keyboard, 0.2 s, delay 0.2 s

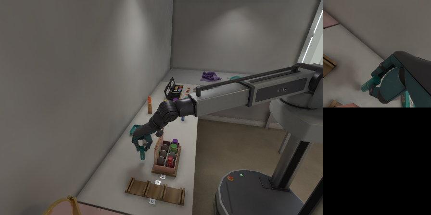R -79 519 600, 0 100 0, -98 0 21, 18, tips 15 30 121, 24 62 123, 7 64 122, -8 30 74, -18 31 66. Base. Camera 1391, 1 46 89, 100 -2 0

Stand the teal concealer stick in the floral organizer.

> d3 r24 s22 k1 j1 x2
